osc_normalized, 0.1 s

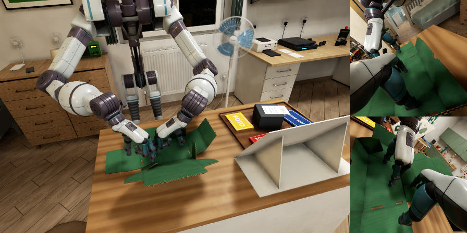R 767 -70 51, 12 -5 -99, 62 78 4, 66, tips 22 0 153, 23 117 154, 9 54 93. L 722 57 21, -1 -1 -100, -10 100 -1, 67, tips 21 3 153, 21 -116 155, 9 -54 91. Base. Camera 1359 -30 640, -80 16 -57, 23 97 -5

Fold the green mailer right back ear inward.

[-0.004, -0.039, 0.078, -0.002, 0.045, 0.002, -0.10, 0.000, 0.000, 0.000, 0.000, 0.000, 0.000, 0.000, 0.000, 0.000, 0.000, 0.000, 0.000, 0.000, 0.000, 0.000, -0.11, 0.000, 0.000, 0.000, 0.000, 0.000, 0.000, 0.000, 0.000, 0.000, 0.000, 0.000, 0.000]
